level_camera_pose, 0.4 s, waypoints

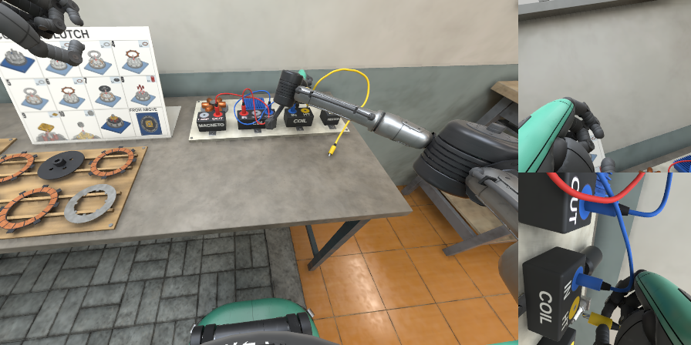R 176 312 570, 80 50 33, -39 0 92, 2, tips 18 33 107, 19 55 109, 7 46 62, -10 44 55, -22 43 50. L -275 95 352, 45 66 60, 10 63 -77, 14, tips 17 -26 106, 17 -67 108, 7 -43 74, -10 -40 66, -21 -39 59. Base. Head -6 42. Camera 406, 1 77 63, 100 -2 0
R544578392580550533461500592002t500500500i500500500m500500500r500500500l500500500 L431524338545566560510563423014t500500500i500500500m500500500r500500500l500500500 B500500500 E500500

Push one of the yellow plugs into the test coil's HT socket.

R544579393579550536462495592000t501507496i502490494m500499501 L431524338545566560510563423015i500499500m500500499 E502499
